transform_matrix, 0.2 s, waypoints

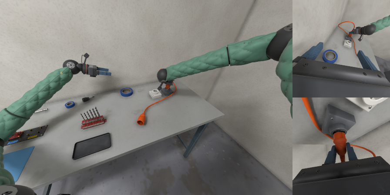R 913 -77 96, 68 -28 -67, 37 93 -1, 31. L 775 378 237, 51 -80 -31, -81 -57 14, 110. Camera 148 16 526, 78 10 -62, 13 -99 0
right matrix: -0.628 0.374 0.683 0.913 0.246 0.927 -0.282 -0.077 -0.738 -0.010 -0.674 0.096; gripper: 0.031
left matrix: 0.289 -0.813 0.506 0.775 -0.182 -0.566 -0.804 0.378 0.940 0.140 -0.311 0.237; gripper: 0.110

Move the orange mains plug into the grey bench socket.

right matrix: -0.629 0.371 0.683 0.913 0.245 0.929 -0.279 -0.077 -0.738 -0.008 -0.675 0.091; gripper: 0.000
left matrix: 0.289 -0.813 0.506 0.775 -0.181 -0.566 -0.804 0.378 0.940 0.141 -0.311 0.236
